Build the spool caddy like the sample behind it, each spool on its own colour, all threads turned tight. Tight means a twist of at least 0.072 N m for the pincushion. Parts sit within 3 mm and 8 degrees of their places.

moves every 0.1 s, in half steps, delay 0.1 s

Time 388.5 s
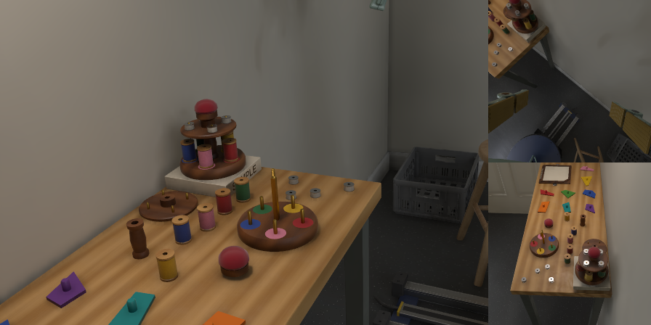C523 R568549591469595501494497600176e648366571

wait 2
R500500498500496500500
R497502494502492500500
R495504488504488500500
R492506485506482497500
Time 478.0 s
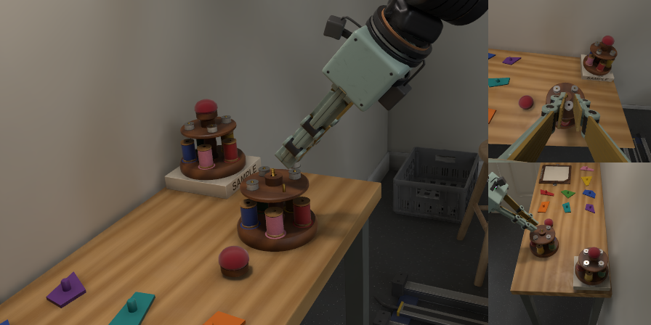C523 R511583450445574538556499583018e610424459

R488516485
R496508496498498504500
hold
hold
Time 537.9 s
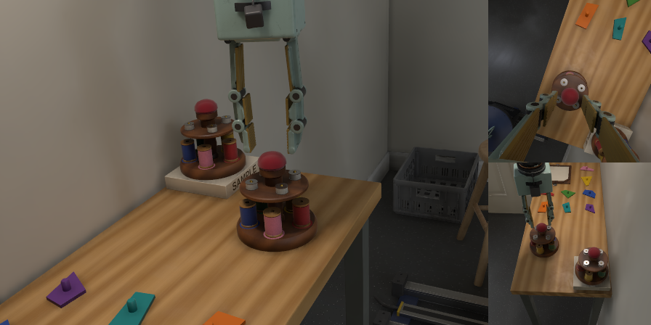C523 R504577455500600500404500528060e592422492

R548426521
R540442518
R528464513
R513488507
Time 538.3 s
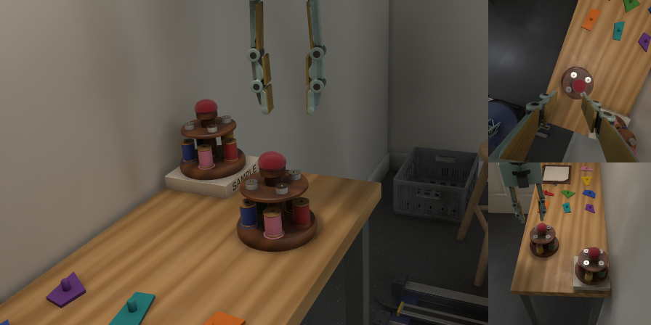C523 R512564459499600500404499528060e601408496

hold
hold
hold
hold
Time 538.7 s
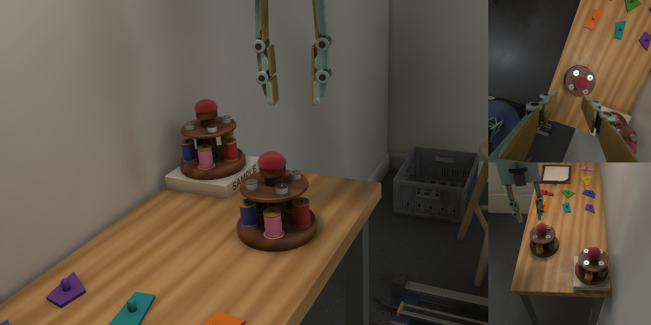C523 R514561460500600500404500528060e602407497

hold
hold
hold
hold
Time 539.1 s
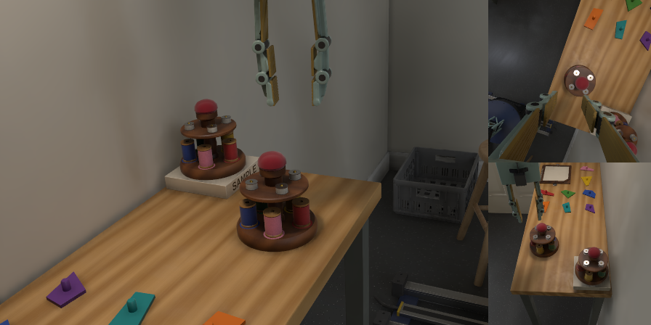C523 R514561460500600500404500528060e602407497

hold
hold
hold
hold
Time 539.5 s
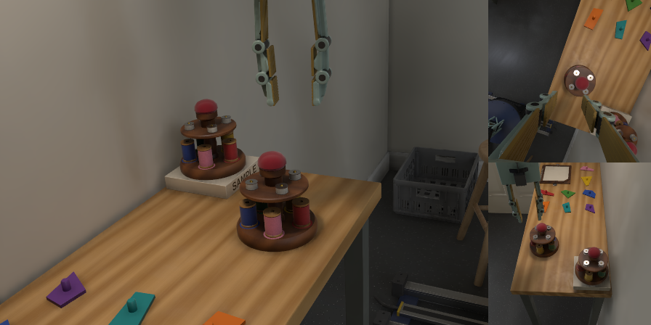C523 R514561460500600500404500528060e602407497

done
